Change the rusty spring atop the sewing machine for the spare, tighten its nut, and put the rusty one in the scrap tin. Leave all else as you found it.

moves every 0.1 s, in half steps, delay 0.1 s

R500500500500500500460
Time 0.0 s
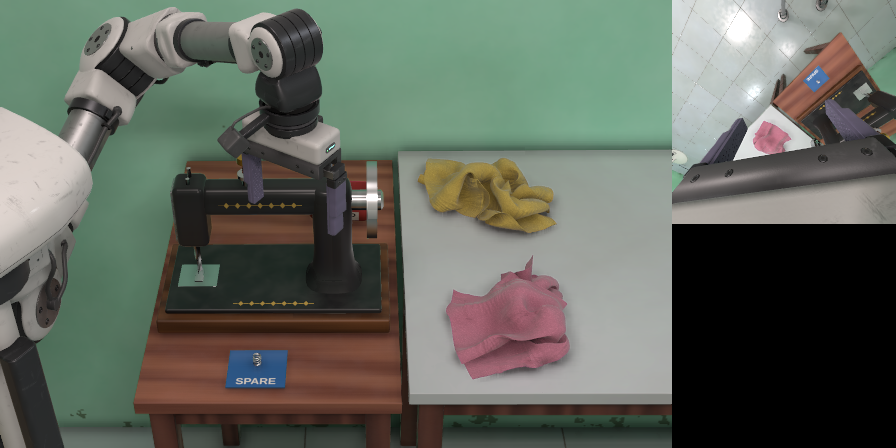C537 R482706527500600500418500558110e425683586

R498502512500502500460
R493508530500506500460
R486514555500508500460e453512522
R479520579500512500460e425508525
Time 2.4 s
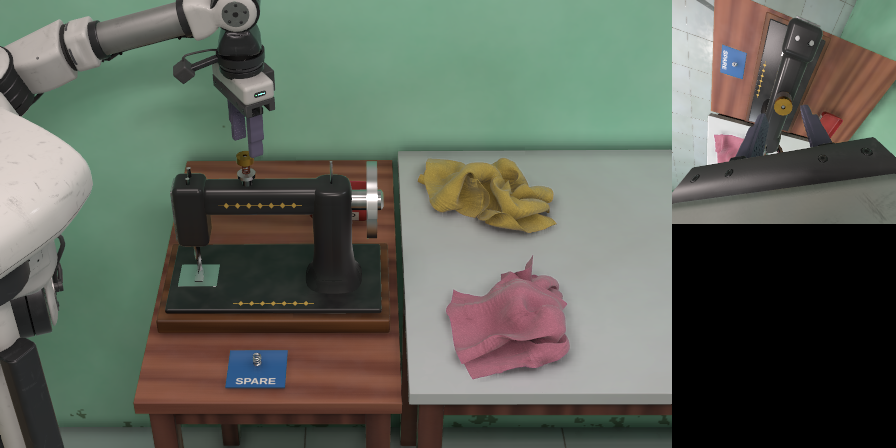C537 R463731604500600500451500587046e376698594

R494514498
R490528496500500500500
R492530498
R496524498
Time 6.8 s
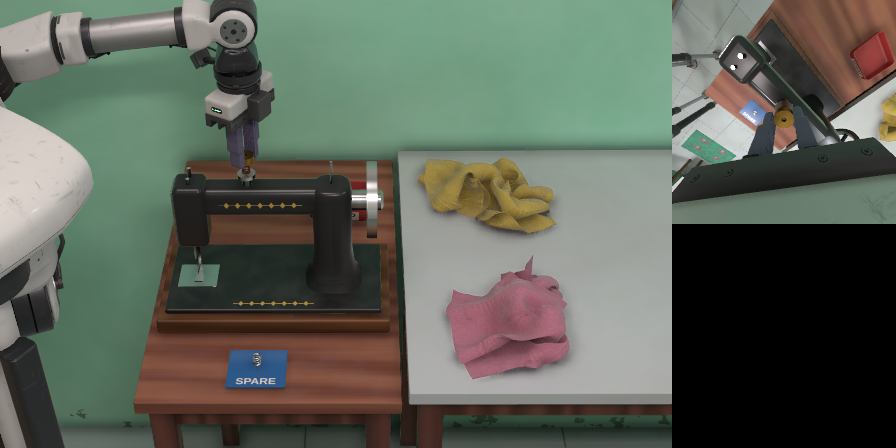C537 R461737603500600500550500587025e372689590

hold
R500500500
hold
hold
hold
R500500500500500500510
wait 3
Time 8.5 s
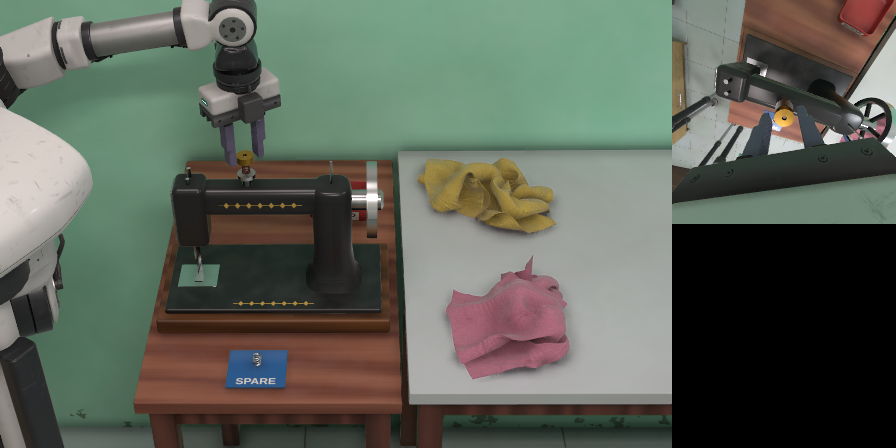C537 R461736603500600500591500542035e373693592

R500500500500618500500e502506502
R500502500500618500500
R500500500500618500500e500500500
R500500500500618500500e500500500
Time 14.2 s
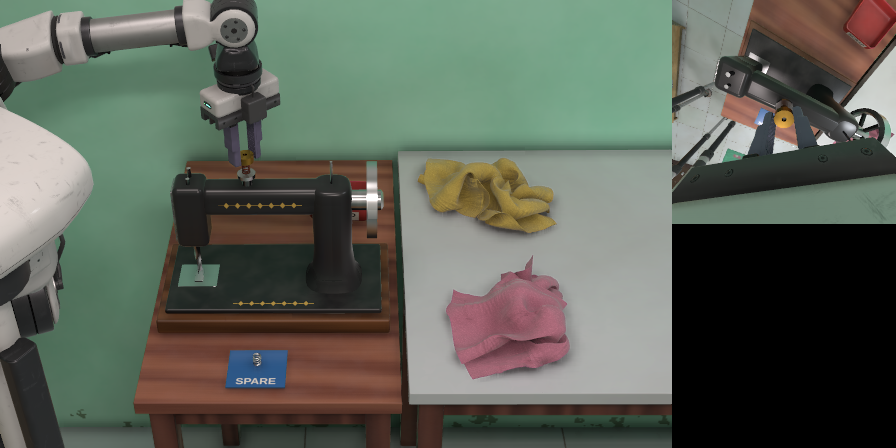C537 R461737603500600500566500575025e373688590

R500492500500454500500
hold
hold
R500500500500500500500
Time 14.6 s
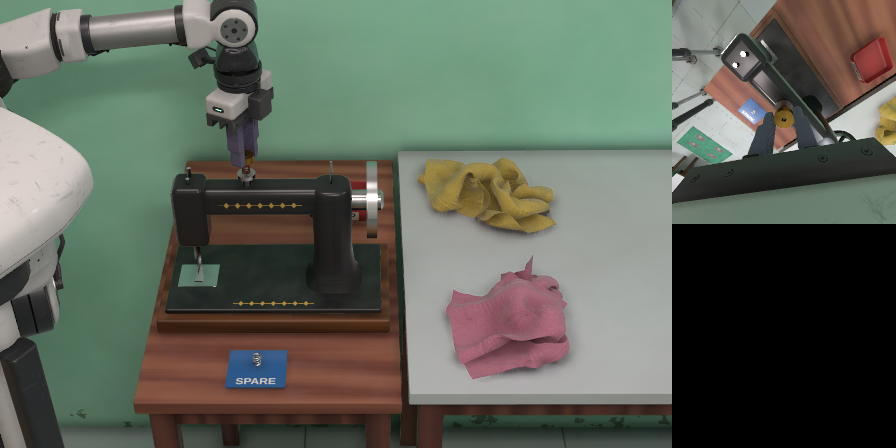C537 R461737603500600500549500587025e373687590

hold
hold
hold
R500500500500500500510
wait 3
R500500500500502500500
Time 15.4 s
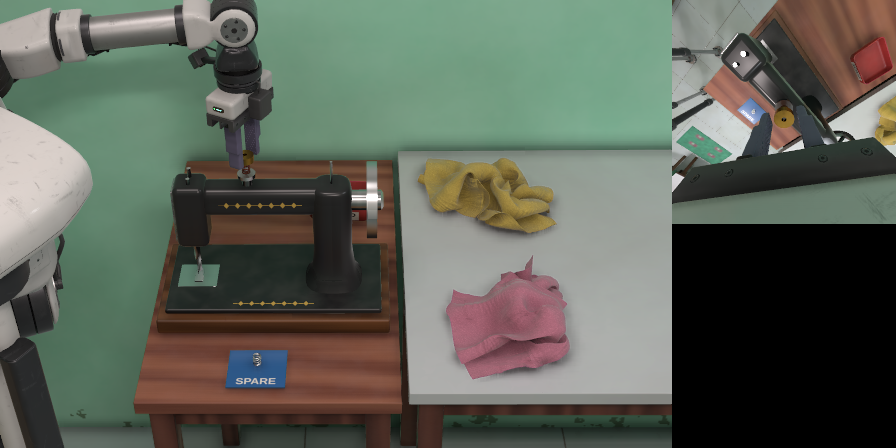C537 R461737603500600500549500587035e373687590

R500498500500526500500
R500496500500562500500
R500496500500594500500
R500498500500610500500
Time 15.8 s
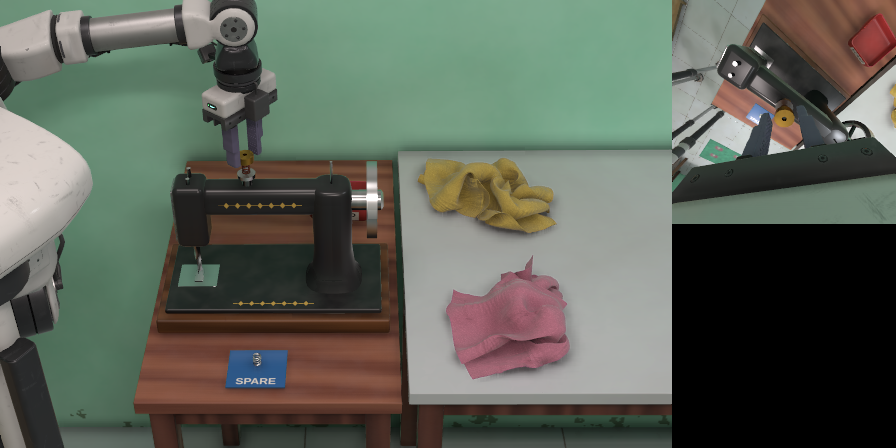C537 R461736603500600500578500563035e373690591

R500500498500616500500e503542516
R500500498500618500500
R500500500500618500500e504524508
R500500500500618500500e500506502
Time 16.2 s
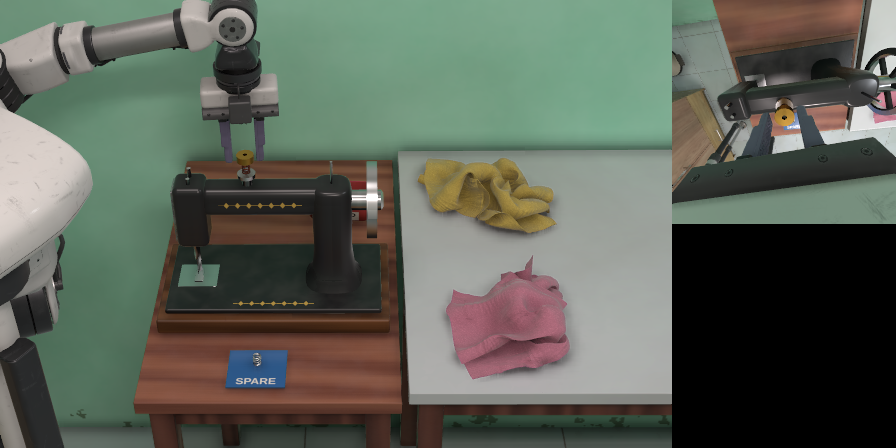C537 R461736603500600500599500486035e374697594

R500500500500618500500e500506502
R500502500500620500500e498494498
R500502500500620500500
R500500500500618500500e500500500
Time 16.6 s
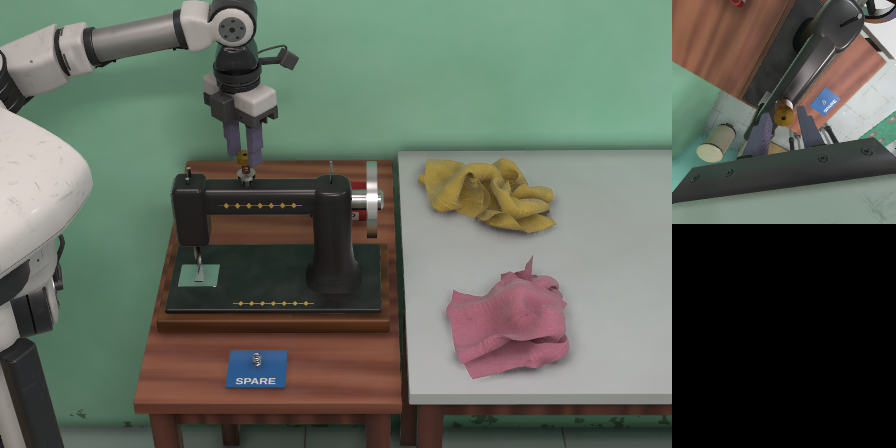C537 R461736603500600500556500417035e373697594

R500500500500618500500e500500500
R500500502500618500500e500500500
R500500500500618500500e498494498
R500500500500618500500
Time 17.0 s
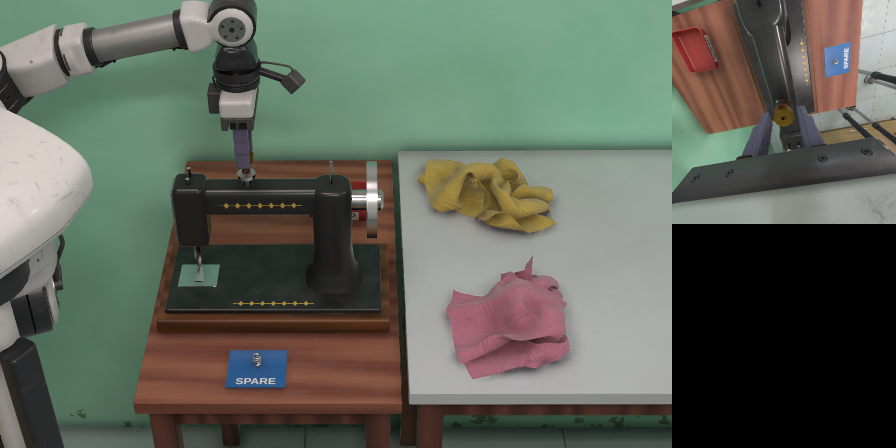C537 R461736603500600500477500403035e373697594

R500500500500620500500e500494498
R500502500500620500500e502500500
R500500500500618500500e502506502
R500500498500618500500e500500500
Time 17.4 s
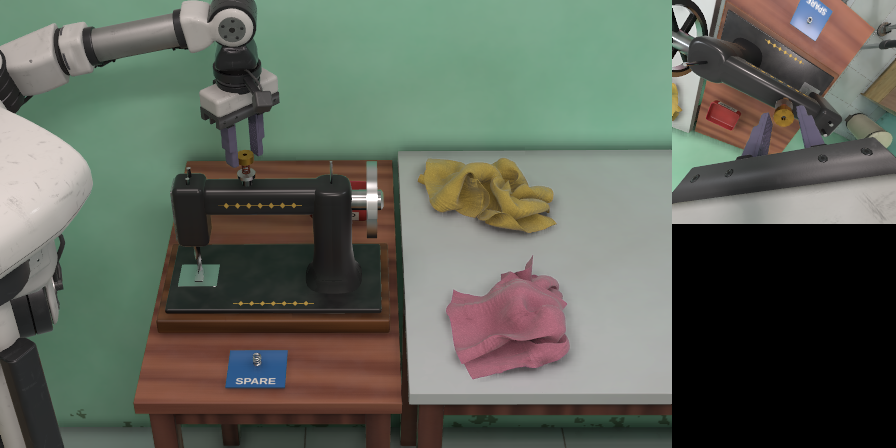C537 R461736603500600500418500443035e373697594

R500502500500618500500
R500500500500618500500e502492498
R500500500500618500500e500494498
R500500502502618500500
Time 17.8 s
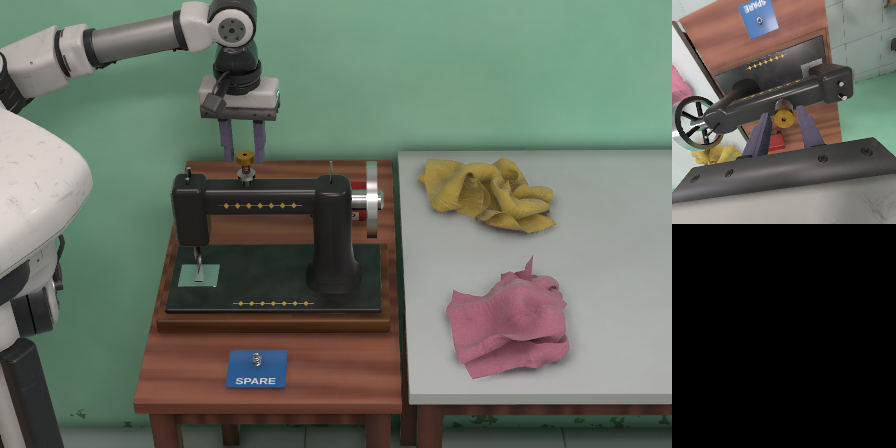C537 R461736603500600500405500532035e373697594

R500502500500612500500e500500500
R500502500500602502500
R500498500500572500500
R500500500500534500500
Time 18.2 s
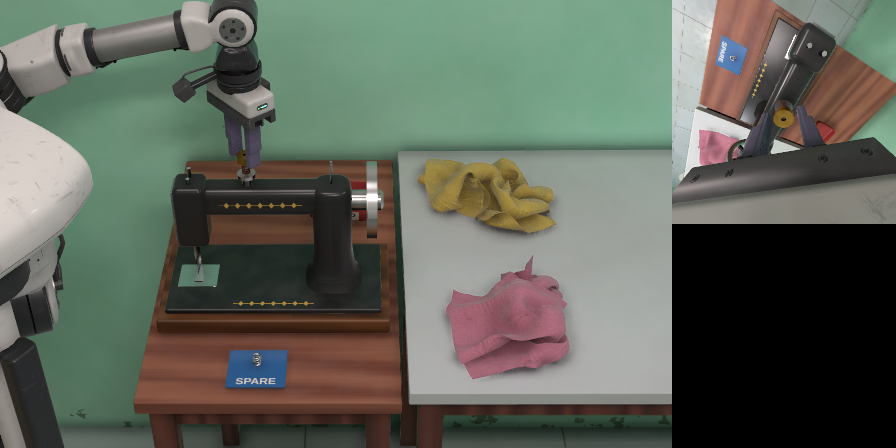C537 R461736603500600500448500585035e374699594

hold
R500500500500500500480
hold
hold
hold
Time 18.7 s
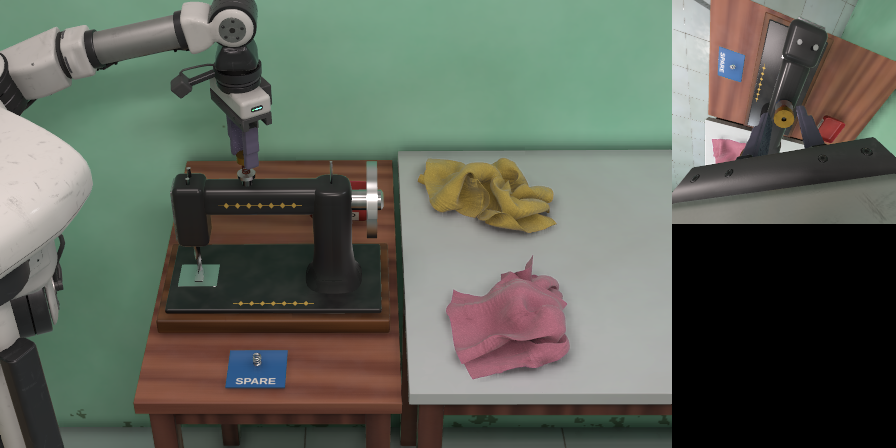C537 R461736603500600500451500587035e374699594

hold
hold
hold
R500500500502476500500e498482494
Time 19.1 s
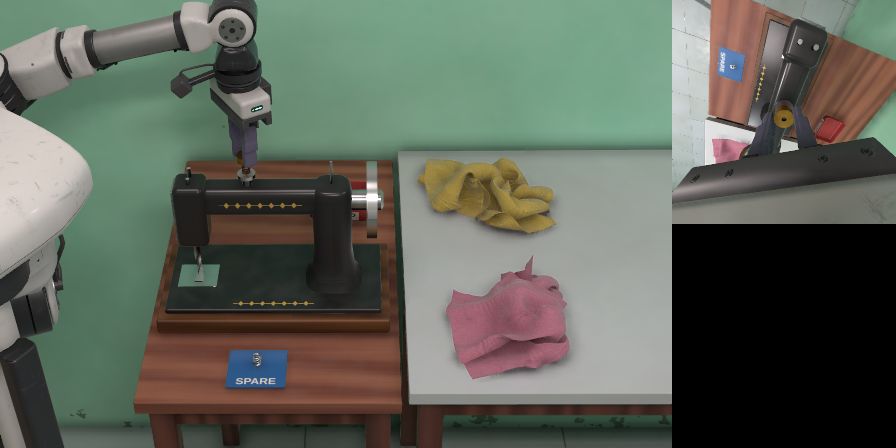C537 R461737603500600500451500587025e374699594

R500498500500438500500
R500498500500406500500
R500498500500390500500
R500498500500384500500
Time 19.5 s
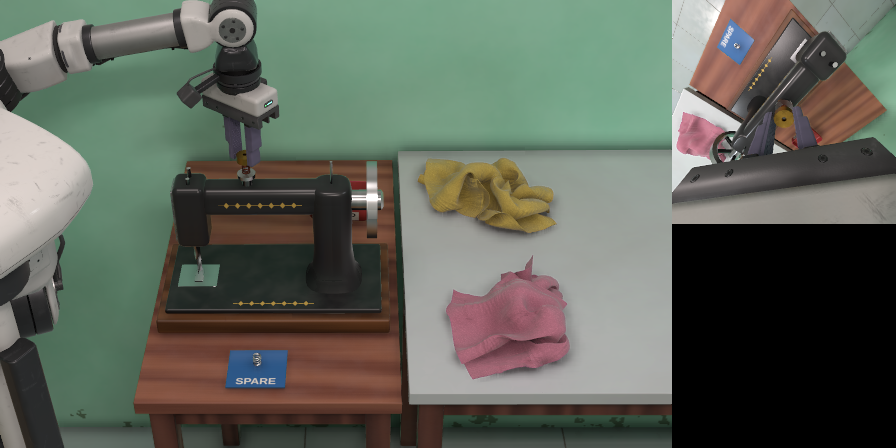C537 R461737603500600500417500556025e373695593

R500498502500382500500
R498498502500382500500e498480492
R498496502500380500500e500486494
R498496500500380500500e502502502
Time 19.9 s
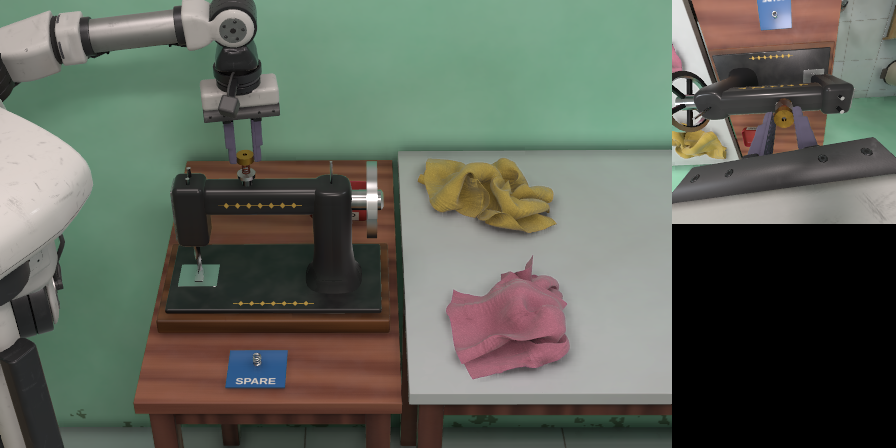C537 R462737603500600500406500466025e372688590

R498496500500382500500
R498496500500382500500e502504502
R498496500500382500500e502500500
R498496500500382500500e500502500
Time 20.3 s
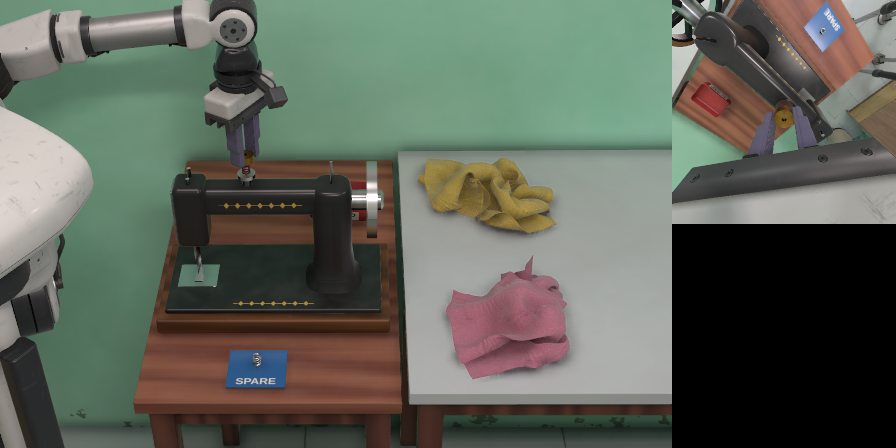C537 R462736603500600500452500412025e372688590

R498496500500380500500e500496498
R498496500500380500500e500502500
R498496500500382500500e500500500
R498494500500382500500e500504502
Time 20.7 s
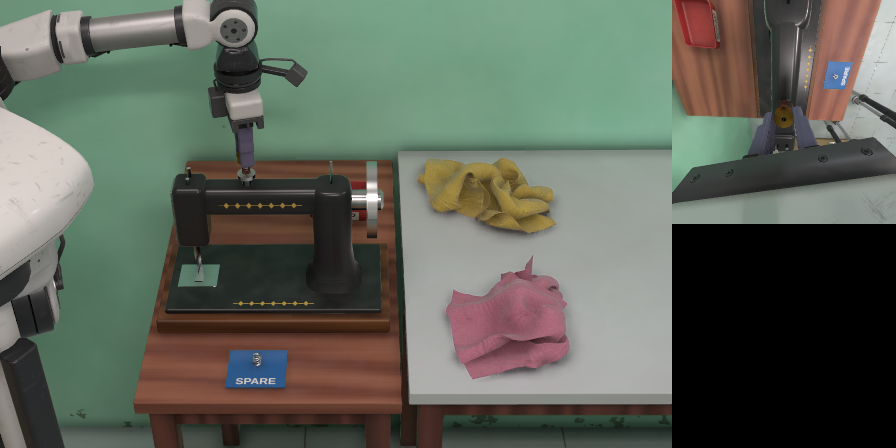C537 R462736603500600500543500410025e373688590

R498494500500382500500e496500500
R498494500500382500500e498500500
R498494500500380498500e498500500
R498494500500380498500e498492496
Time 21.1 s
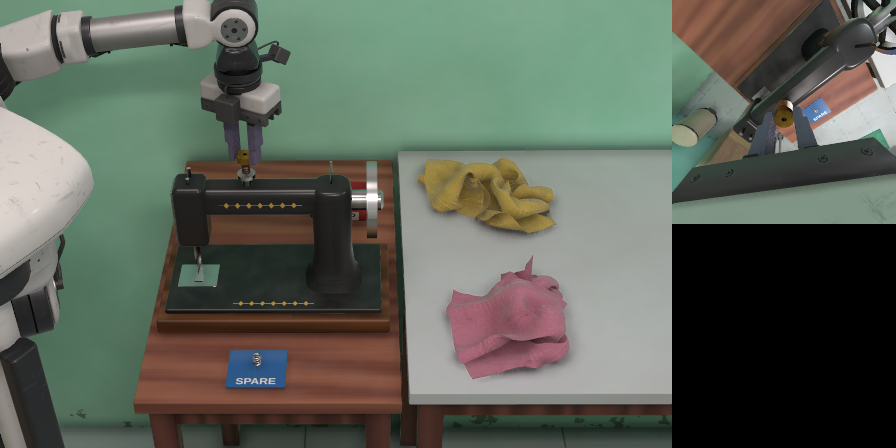C537 R462736603500600500596500471025e373689590

R498494500500382500500e498500500
R498494500500382500500e498498498
R498494500500382498500e500506502
R498494500500388498500
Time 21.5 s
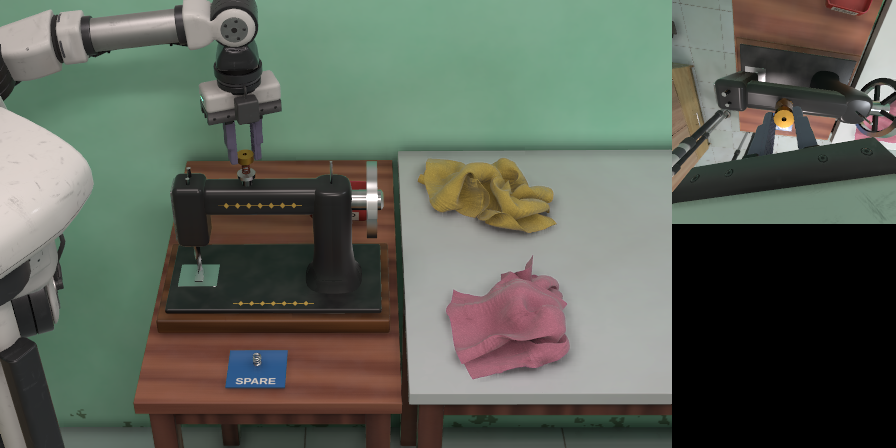C537 R461736603500600500586500551025e373688590

R500492500500398500500e498480492
R500492500500428500500
R500492500500466500500
hold
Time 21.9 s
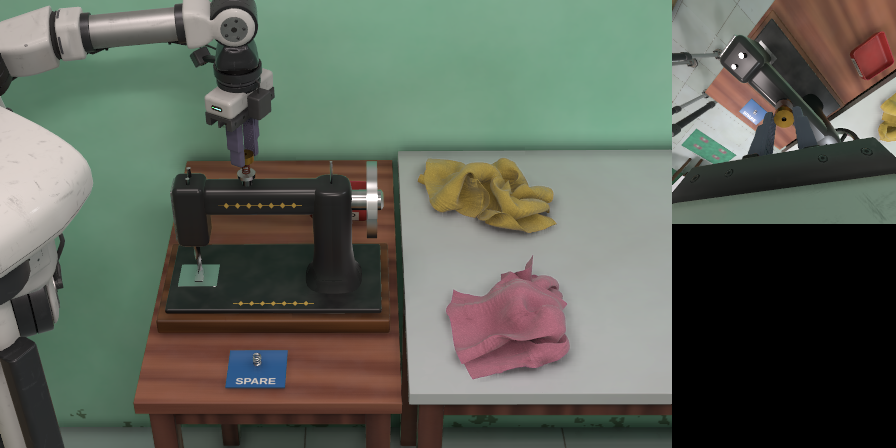C537 R461736603500600500550500587025e372685589

hold
R500500500
hold
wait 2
R500498500500500500510
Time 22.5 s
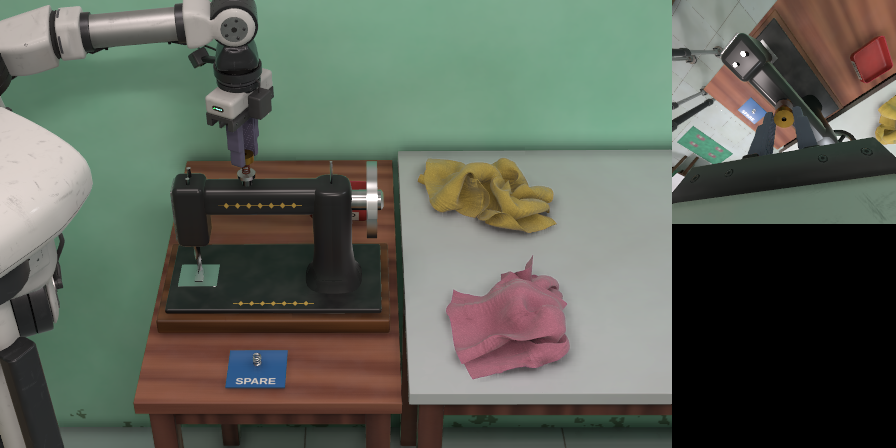C537 R461736603500600500550500587025e373685589

hold
hold
hold
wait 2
R500502500500504500500
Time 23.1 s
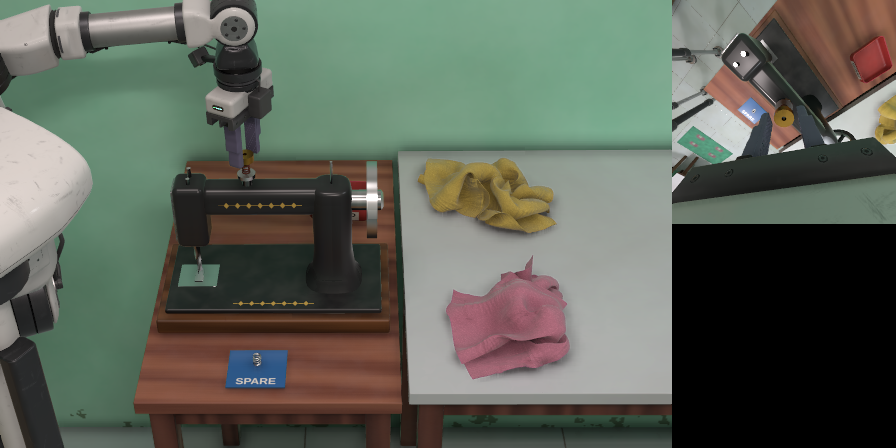C537 R461736603500600500550500587035e373685589

R500498500500534500500
R500496500500572500500
R500496500500600500500
R500500500500614500500
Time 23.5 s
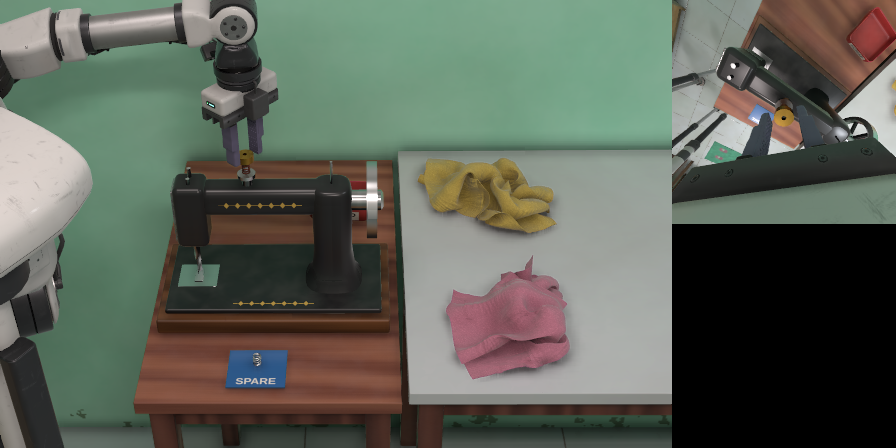C537 R461736603500600500575500566035e373687590

R500500500500618500500
R500502498500618500500e505544516
R500502498500618500500
R500502500500618500500e500512504
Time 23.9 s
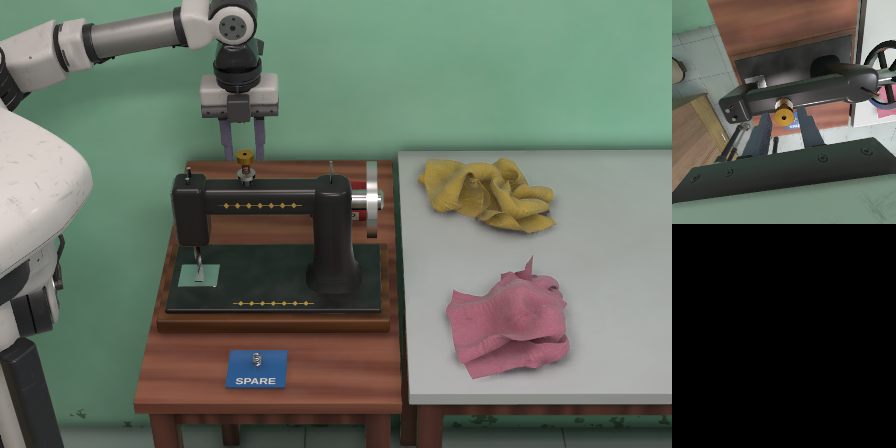C537 R461736603500600500598500480035e374697594

R500500500500618500500
R500500500500618500500e496490496
R500502500500620500500e498496498
R500500502500620500500
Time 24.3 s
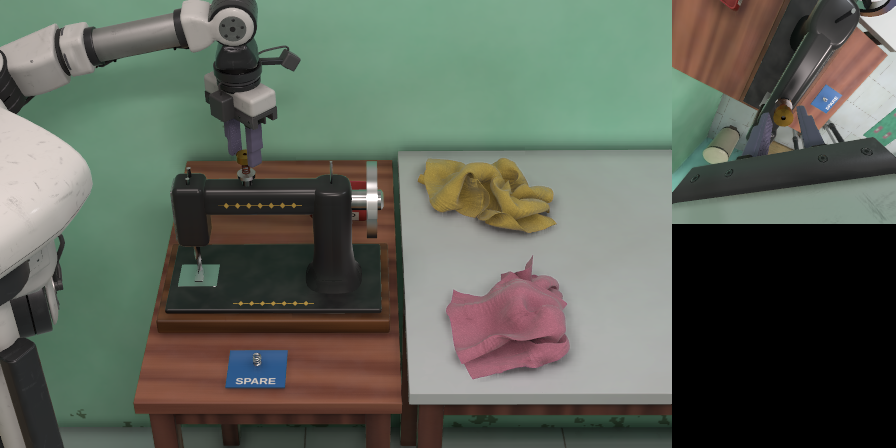C537 R461736603500600500560500420035e374697594

R500500500500618500500e498500500
R500502500500618500500
R500500500500618500500e496490496
R500500500500620500500e500500500
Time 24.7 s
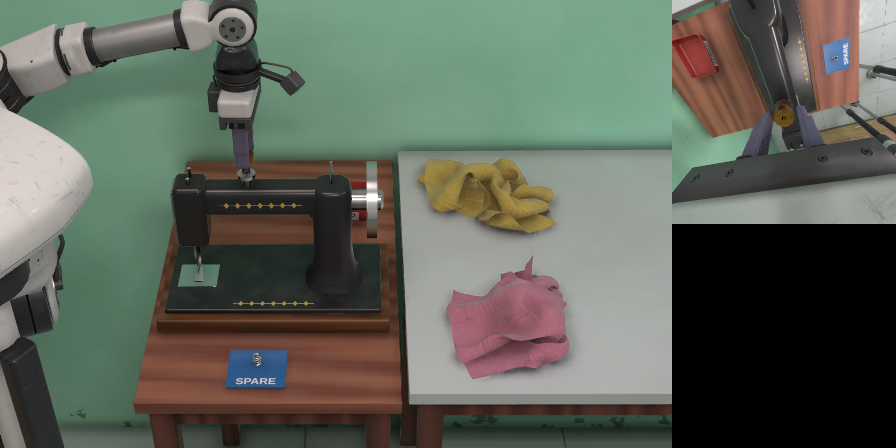C537 R461736603500600500480500402035e374697594

R500500500500618500500e498494498
R500500498500618500500e498500500
R500502500500618500500
R500500500500620500500e500500500
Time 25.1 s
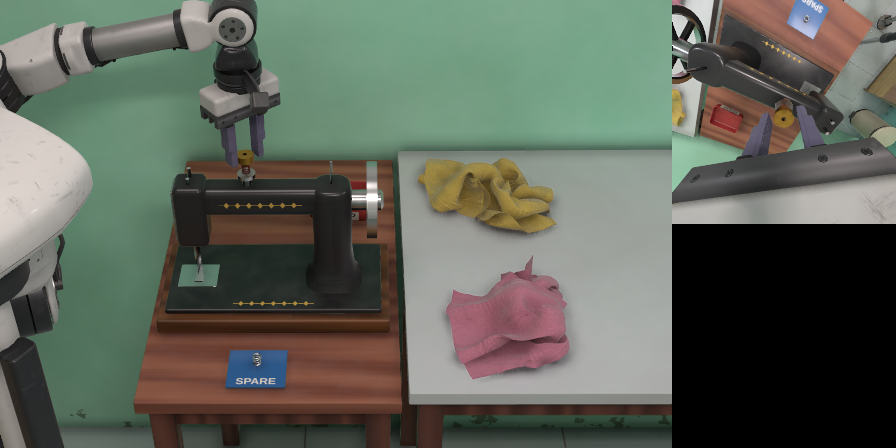C537 R461736603500600500409500458035e374698594

R500502500500618500500e500494498
R498500500500618500500e500492498
R500500500500618500500e500498500
R500500502500618500500
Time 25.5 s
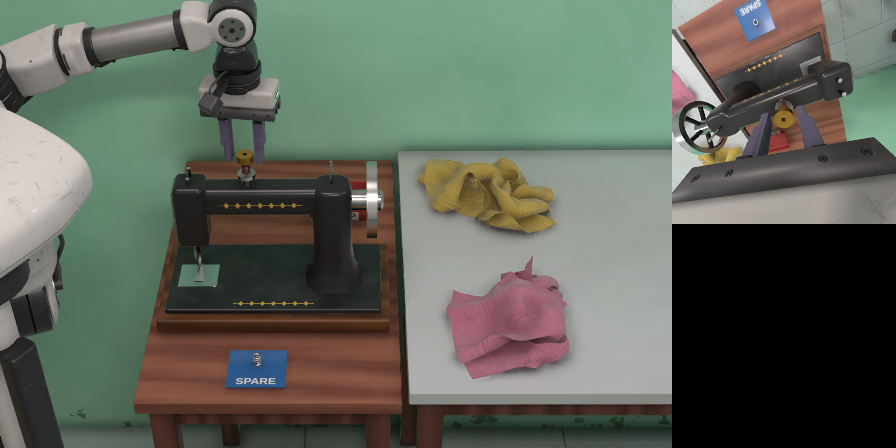C537 R461736603500600500404500529035e373697594

R500502500500608500500
R500502500500594500500e504514504
R500500500500560500500
R500498500500526500500
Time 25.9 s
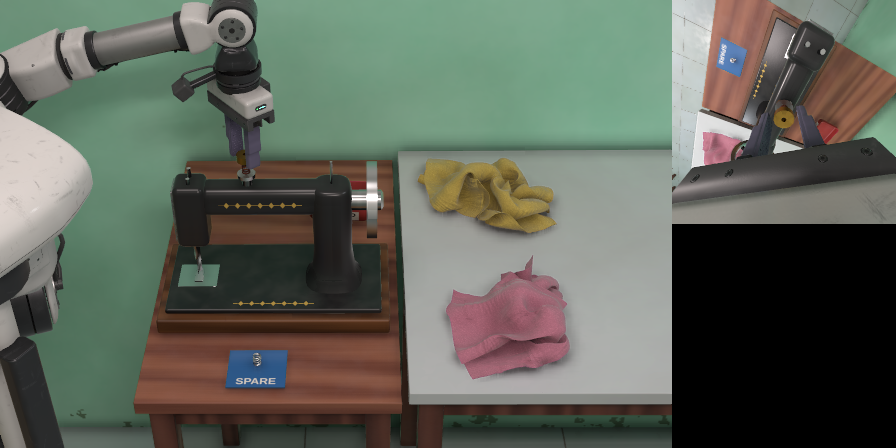C537 R461737603500600500446500584035e374700595

hold
R500500500500500500480
hold
hold
hold
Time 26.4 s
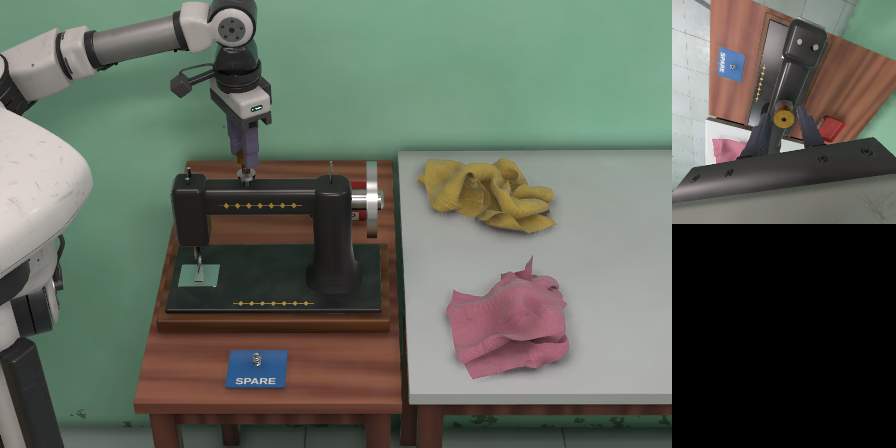C537 R461736603500600500451500587031e374700594

hold
hold
R500500500500496500500
R500500500500464500500
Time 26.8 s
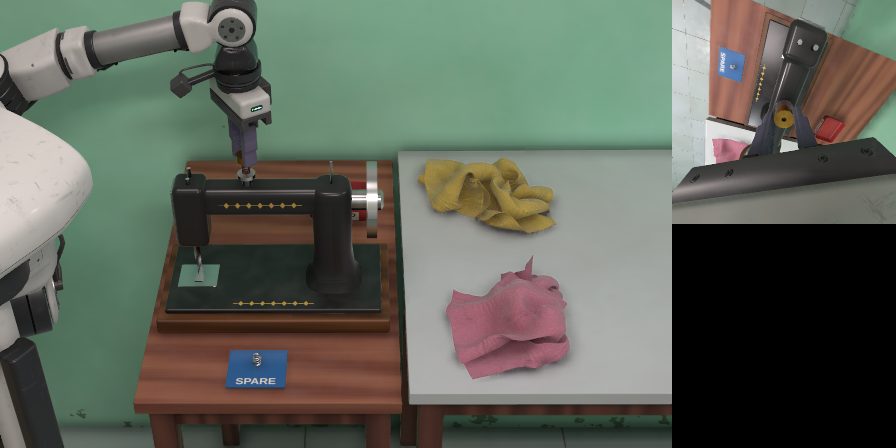C537 R461736603500600500450500587025e374700594

R500500500500428500500e496470490
R500500500500400500500
R500500502500388500500
R500498502500382500500
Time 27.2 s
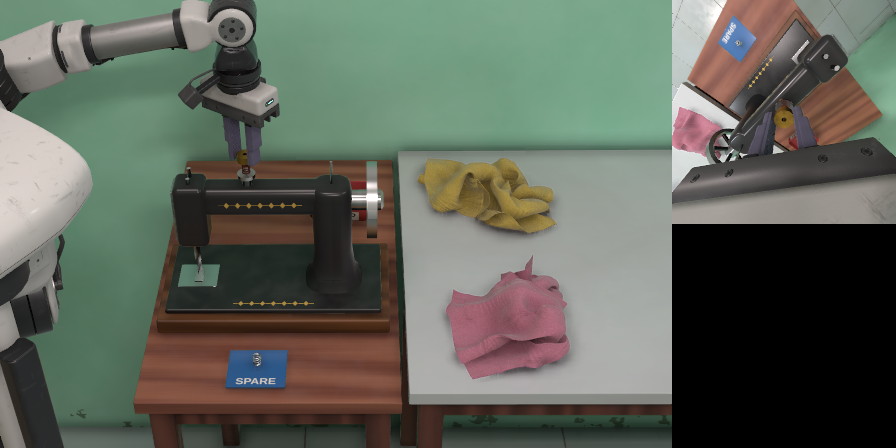C537 R461736603500600500409500542025e373693592

R500498502500380500500
R500498502500380500500e500480492
R498498502500382500500e500488496
R498498502500382500500e500494498
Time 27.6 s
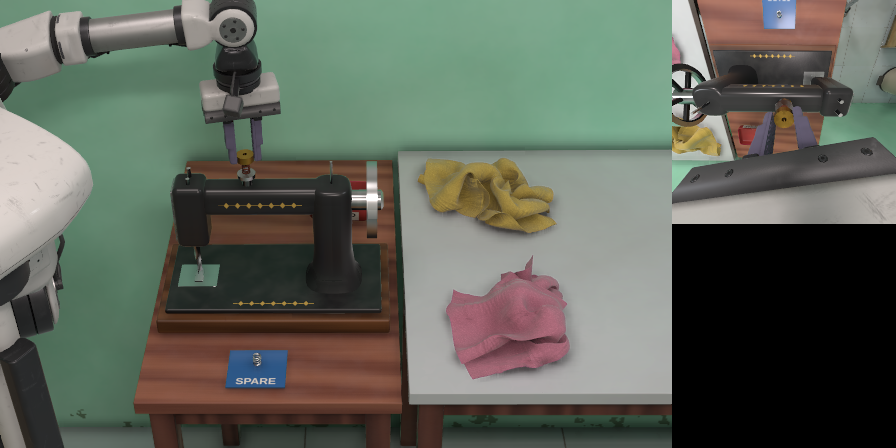C537 R462736603500600500408500460025e372689590

R498498502500382500500e500496498
R498498502500380500500e502502500
R498498502500380500500e500500500
R498496500500382500500e500502502
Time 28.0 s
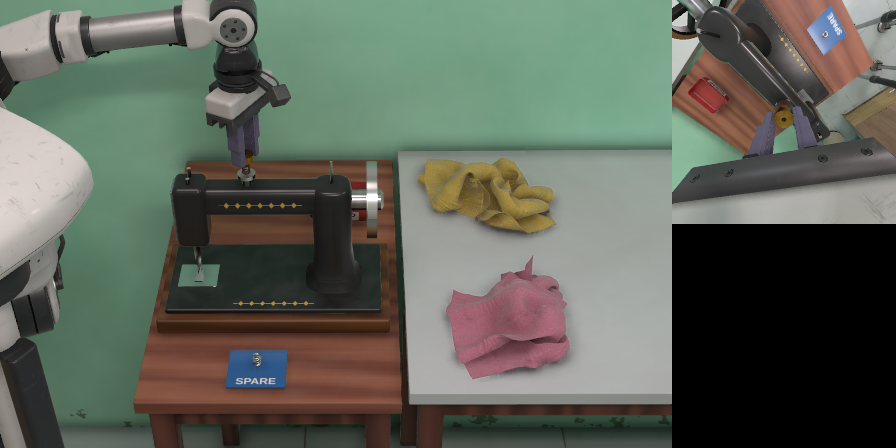C537 R462736603500600500468500405025e372688590

R498496500500382500500e500502502
R498496500498382500500e500504502
R498496500500380500500e500502500
R498496500500380500500
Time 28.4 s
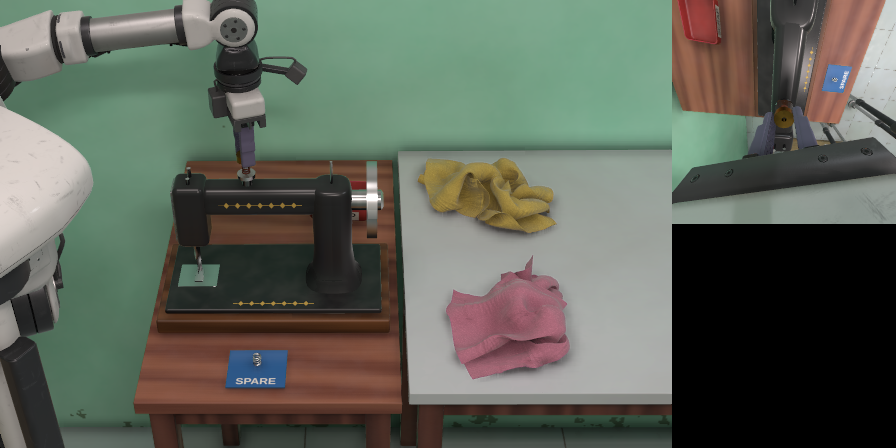C537 R462736603500600500548500412025e373689590

R498496500500382500500e498498498
R498496500500382500500e498498500
R498496500500382500500e498508504
R498496500500382500500e498500500
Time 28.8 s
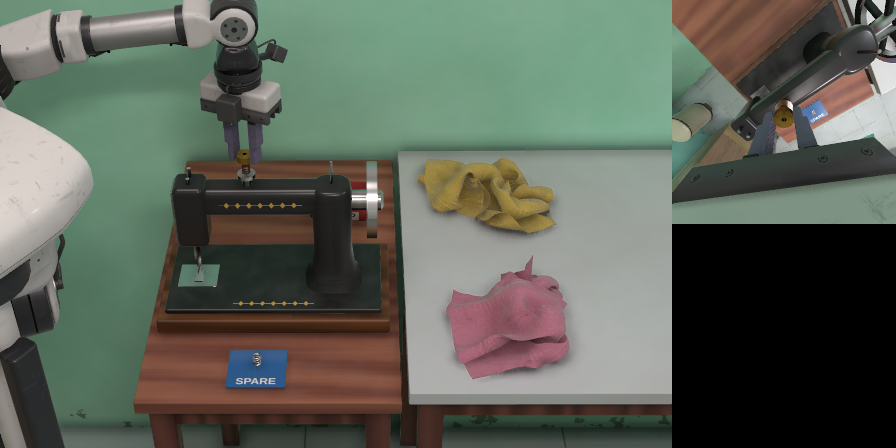C537 R462736603500600500594500467025e373688590

R498494500500382500500e500506502
R498494500500380500500
R500494498500382498500e500500500
R500494500500392500500e498500500
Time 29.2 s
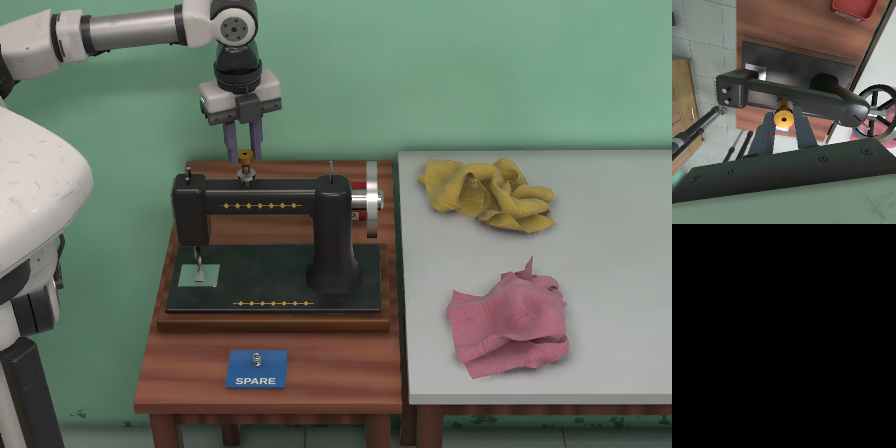C537 R461736603500600500583500556025e373688590

R500494500500406500500
R500494500500440500500
R500494500500474500500
hold
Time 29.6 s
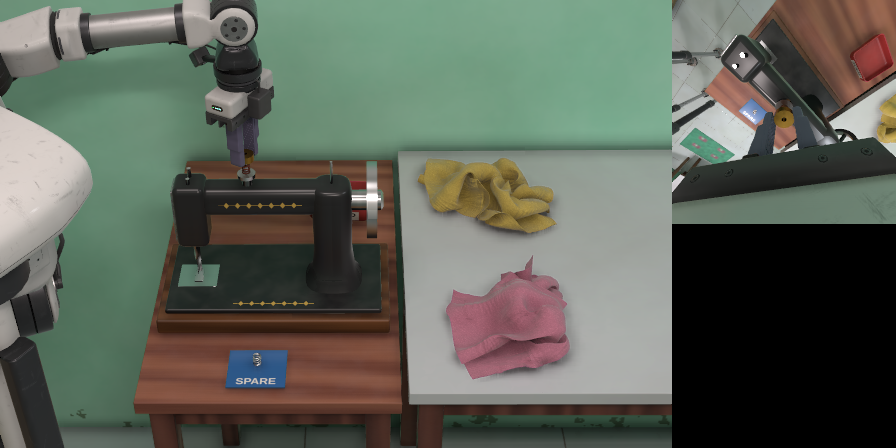C537 R461736603500600500550500587025e373686589

hold
R500500500
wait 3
R500500500500500500510
hold
hold
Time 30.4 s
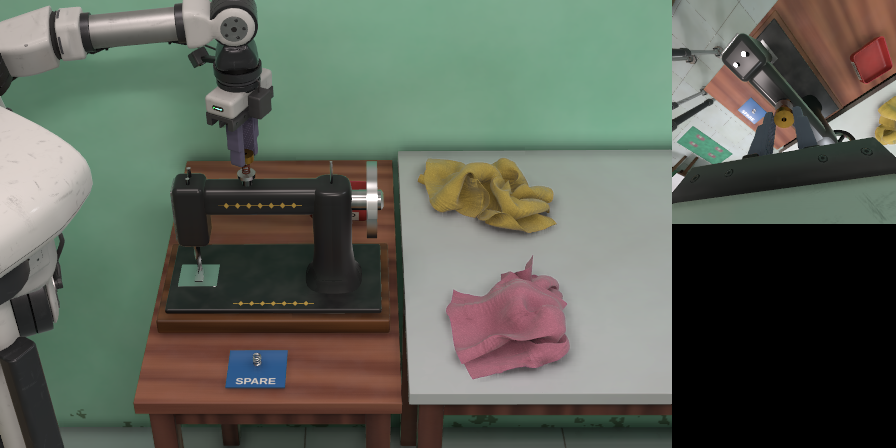C537 R461736603500600500549500587028e373686589

hold
hold
R500498500500528500500
R500496500500566500500
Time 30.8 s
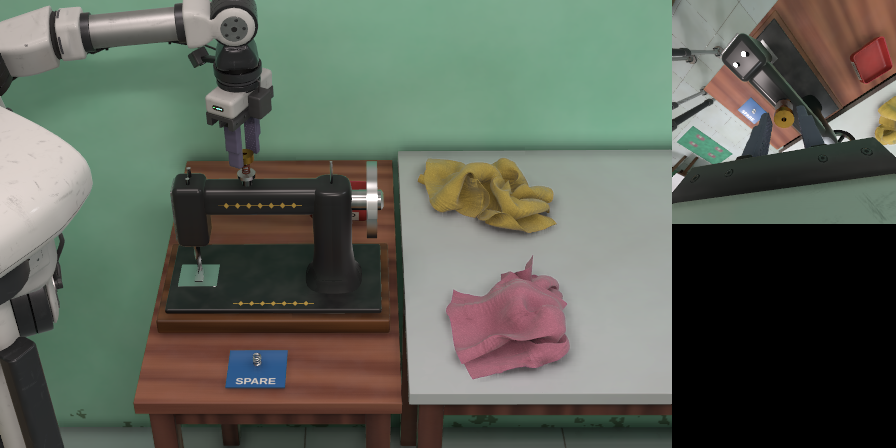C537 R461736603500600500551500586035e373686589

R500496500500598500500
R500500500500612500500
R500500498500616500500
R500502498500618500500e505544516
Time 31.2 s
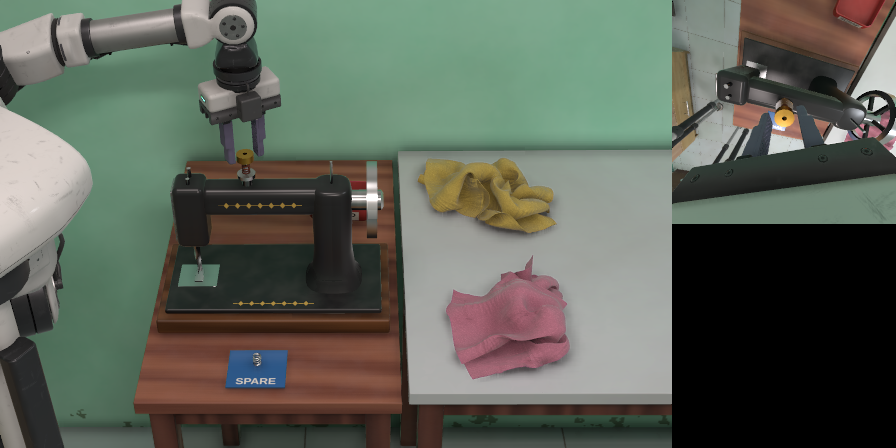C537 R461736603500600500597500525035e373693592

R500500500500618500500e504534512
R500502502500618500500e500512504
R500500500500618500500
R500500498500620500500e496490496
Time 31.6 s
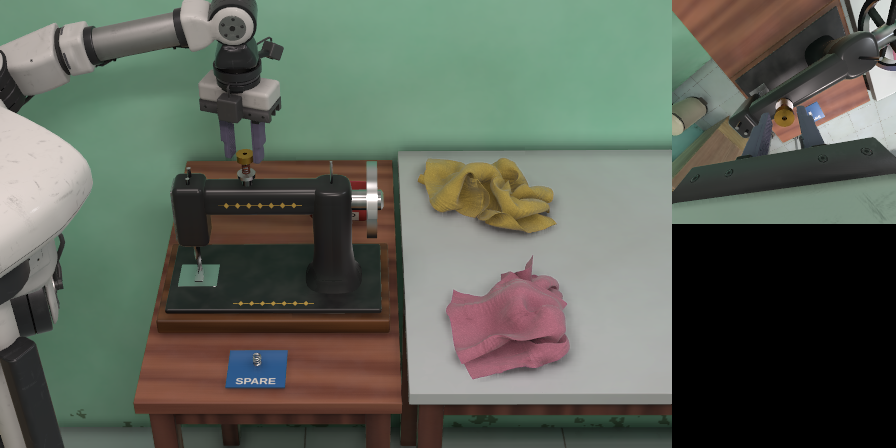C537 R461736603500600500584500445035e374697594

R500500500500620500500
R500500500500618500500e500500500
R500500500500618500500e500500500
R500500500500618500500
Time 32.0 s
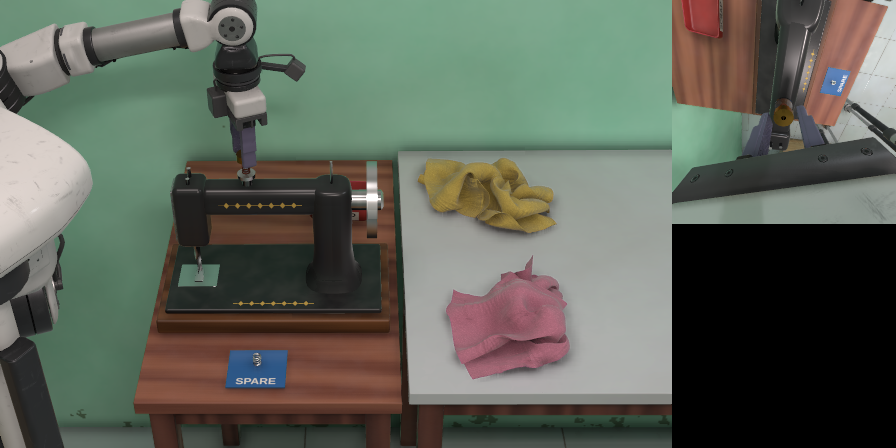C537 R461736603500600500516500401035e374697594

R500500500500618500500e498494498
R500502500500618500500
R500500502500618500500e498494498
R500502500500620500500e498496498
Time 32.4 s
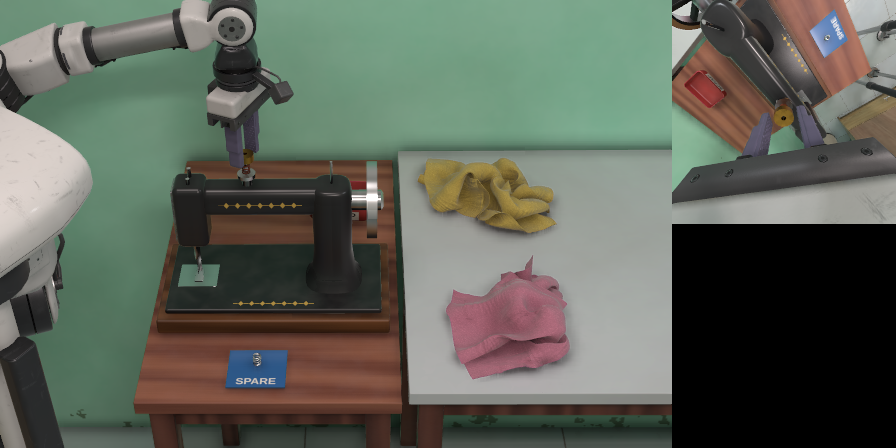C537 R461736603500600500438500422035e373697594

R500500500500618500500
R500500498500618500500e500500500
R500500500500618500500e502500500
R500500502500620500500e500492498
